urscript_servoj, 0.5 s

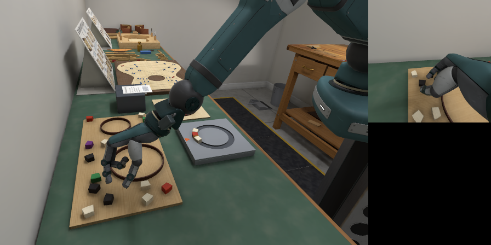R joints -38 55 86 -8 47, 602 469 64, -3 54 -84, 100 4 -1, 14, tips 15 27 125, 15 68 126, 7 43 74. Torso joints 681. Base. Camera 376 767 429, 23 -83 -51, -95 -31 6
servoj([-0.6636, 0.9528, 1.5004, -0.1369, 0.8197])
rq_move(218)
set_thumb([0.015, 0.027, 0.125])
set_index([0.015, 0.068, 0.126])
set_middle([0.007, 0.043, 0.074])
set_torso([0.681])
set_base([0.000, 0.000, 0.0000])

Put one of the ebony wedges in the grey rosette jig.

servoj([-0.6733, 1.0109, 1.4461, -0.1601, 0.8367])
rq_move(219)
set_index([0.015, 0.067, 0.126])
set_middle([0.007, 0.044, 0.075])
set_base([0.000, 0.000, 0.0002])
